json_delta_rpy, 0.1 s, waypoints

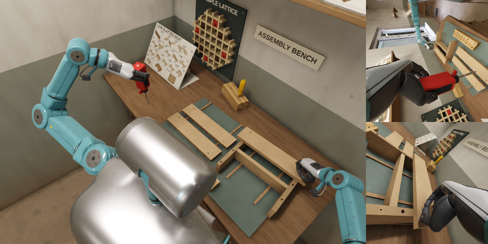R 589 -302 118, 10 6 -99, 64 76 11, 0, tips 17 36 106, 19 51 108, 6 44 67. L 373 377 451, 79 5 -62, -7 100 0, 36, tips 16 -21 124, 23 -72 126, 7 -71 125. Base. Camera -44 -172 959, 50 40 -77, 63 -78 0

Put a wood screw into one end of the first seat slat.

{"right": {"position": {"x": -0.1, "y": -0.1, "z": 0.0}, "rotation": {"roll": -0.4, "pitch": -0.6, "yaw": 0.0}, "thumb": {"thumb_x": 0.2, "thumb_y": -3.4, "thumb_z": 0.1}, "index": {"index_x": 0.0, "index_y": 3.2, "index_z": 0.2}, "middle": {"middle_x": -0.1, "middle_y": 0.1, "middle_z": 0.2}}, "left": {"position": {"x": -0.4, "y": -0.2, "z": 0.8}, "grip": 0.22, "thumb": {"thumb_x": 4.5, "thumb_y": -34.9, "thumb_z": -12.7}, "index": {"index_x": -2.0, "index_y": 20.3, "index_z": -5.7}, "middle": {"middle_x": -1.0, "middle_y": 18.5, "middle_z": -7.2}}, "base": {"forward": -0.2, "left": 0.0, "turn_left": 0.0}}
